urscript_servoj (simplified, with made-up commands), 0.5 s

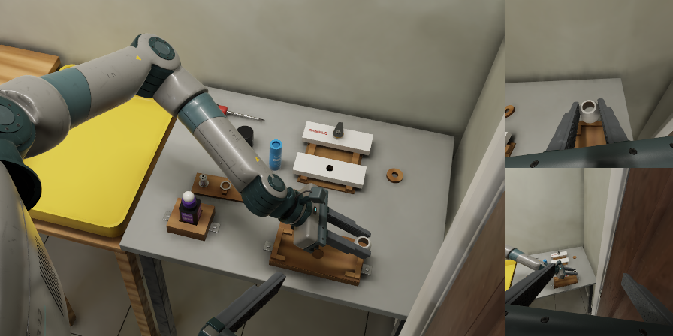R joints 3 117 39 144 -73 37 43, 428 -179 664, 64 57 -52, 62 -78 -9, 128. L joints 54 47 -91 104 -1 -40 -101, 690 198 98, 76 -28 -58, -35 -94 -1, 35. Torso joints 853. Base. Camera 287 -406 1260, 16 58 -80, 97 -25 1
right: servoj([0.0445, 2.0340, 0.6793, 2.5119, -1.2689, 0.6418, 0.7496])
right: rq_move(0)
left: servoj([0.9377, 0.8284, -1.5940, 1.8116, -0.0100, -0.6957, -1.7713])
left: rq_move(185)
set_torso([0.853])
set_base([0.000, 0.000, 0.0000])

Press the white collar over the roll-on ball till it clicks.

right: servoj([0.0430, 2.0356, 0.6787, 2.5109, -1.2701, 0.6413, 0.7501])
left: servoj([0.8224, 1.1228, -1.5658, 2.1695, -0.1450, -0.7788, -1.6972])
left: rq_move(205)
set_base([0.000, 0.000, -0.0004])
